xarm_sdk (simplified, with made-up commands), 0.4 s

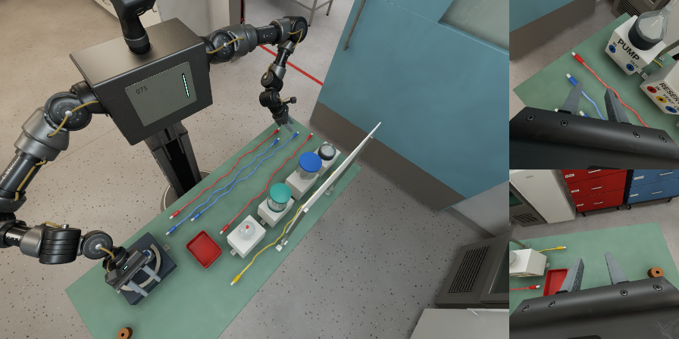R 545 -364 238, 73 17 -67, 23 -97 0, 40. L 303 516 146, 47 42 -78, 68 -73 1, 41. Base. Camera 767 -183 1077, -35 36 -87, 64 77 6
right.set_servo_cartesian([545.5, -364.3, 238.4, 179.8, -48.2, 13.5])
right.set_gripper_position(311)
left.set_servo_cartesian([302.6, 515.9, 145.5, 179.1, -38.8, 43.3])
left.set_gripper_position(318)
base.move(0.0, 0.0, 0.0)

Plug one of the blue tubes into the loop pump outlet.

right.set_servo_cartesian([545.8, -364.2, 238.4, 179.9, -48.2, 13.4])
left.set_servo_cartesian([280.0, 486.2, 100.4, 179.6, -36.9, 61.5])
